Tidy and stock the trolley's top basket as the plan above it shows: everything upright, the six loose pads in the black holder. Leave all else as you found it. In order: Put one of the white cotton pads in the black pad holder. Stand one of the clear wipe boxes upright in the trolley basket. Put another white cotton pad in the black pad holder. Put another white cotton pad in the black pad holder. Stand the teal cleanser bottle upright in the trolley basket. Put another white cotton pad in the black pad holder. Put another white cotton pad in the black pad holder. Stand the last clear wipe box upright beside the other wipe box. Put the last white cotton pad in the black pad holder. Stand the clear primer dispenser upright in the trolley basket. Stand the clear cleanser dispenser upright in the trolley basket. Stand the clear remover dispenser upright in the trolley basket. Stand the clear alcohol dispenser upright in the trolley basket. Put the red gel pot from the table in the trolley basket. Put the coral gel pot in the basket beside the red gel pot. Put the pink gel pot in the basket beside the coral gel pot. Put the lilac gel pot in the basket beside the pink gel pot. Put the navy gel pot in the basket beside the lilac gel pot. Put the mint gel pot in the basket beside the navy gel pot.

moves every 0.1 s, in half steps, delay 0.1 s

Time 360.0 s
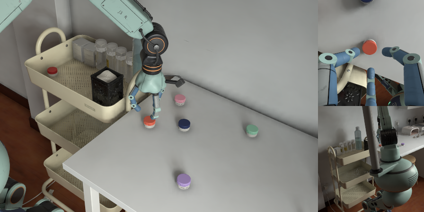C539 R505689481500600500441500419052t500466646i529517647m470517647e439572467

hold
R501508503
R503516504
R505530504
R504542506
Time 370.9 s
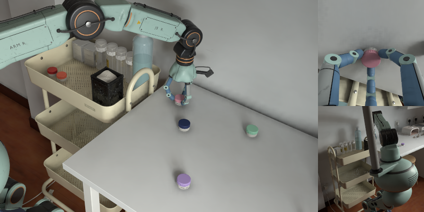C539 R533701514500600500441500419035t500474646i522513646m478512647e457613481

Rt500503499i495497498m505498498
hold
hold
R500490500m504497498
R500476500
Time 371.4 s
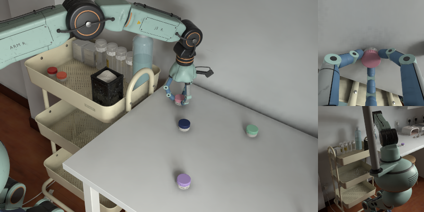C539 R533701514500600500441500419035t500474646i522512646m478513646e457613481

R497454496500498500500
R491434491500496500500
R473416482500492500500
R454408480500486500500
R434406485499484502500
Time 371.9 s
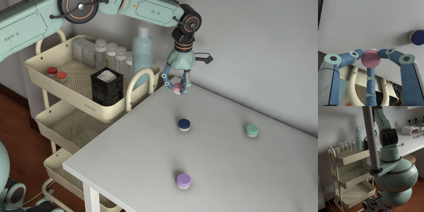C539 R529684512501600500445500417035t500474646i522512646m478512646e453600479

R415412492499484502500t500505498i494496498m506497498
R397428501499484502500t500506498m507497498
R388444510499482502500i493496497
R382458518499482502500
R379468523499484502500
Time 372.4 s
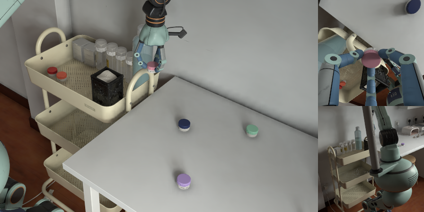C539 R503665512501600500459500409034t500475646i522512646m479513646e433571477

R377480529499484502500i493495497m507496497
R377492533499482502500
R382502536499482502500
R383512539499484502500
R384522541501484503500
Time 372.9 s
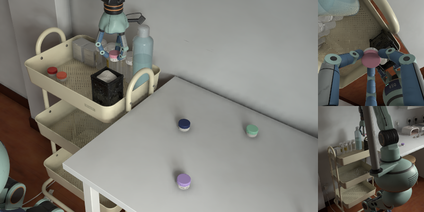C539 R471662521501600500474500404034t500475646i522512646m479513646e412556475

R388530543501484503500
R393542546499484502500
R398554548500484500500
R409568549502484501500
R417580551501482503500
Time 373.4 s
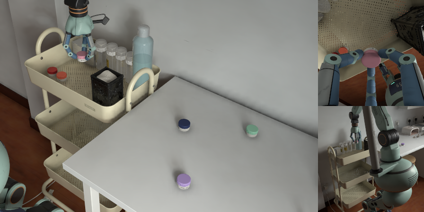C539 R442673533501600499489500401034t500475646i522512646m479513646e403554479

R435592551501482503500
R452602548502484501500
R471604541502486501500
R486598533502488501500
R497578521502492501500i493496497m506496498
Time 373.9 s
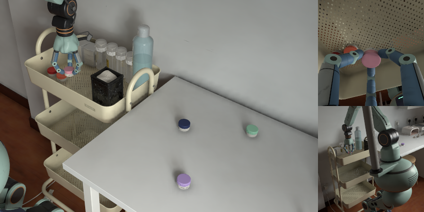C539 R428699546500600499504499400034t500475646i522512646m479513646e405566496

R499556511
R500532504501498498500
R500516500t500504498i494497498m505497498
R501506498t500501499i498499499m502499499
Rt500499500i501500500m499501500
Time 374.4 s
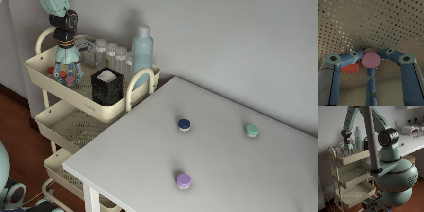C539 R428710548500600500507500400035t500475646i522512646m478512646e407575504

Rt500498500i503501500m498501500
Rt500498500i502501500
Rm499501500
hold
Rm499501500
Ri501501500
R500498500
R500486500t500499500
R501466498t500494500i504503500m495503500
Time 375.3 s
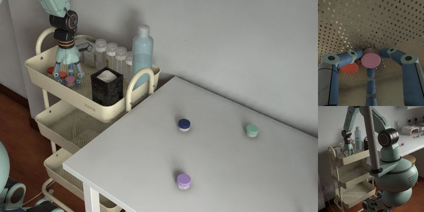C539 R428710548501600500507500400041t500472646i525514646m475514646e408575504

R506436492
R512408484499502502500
R523398471499504502500
R534400457
R549410441500502500500
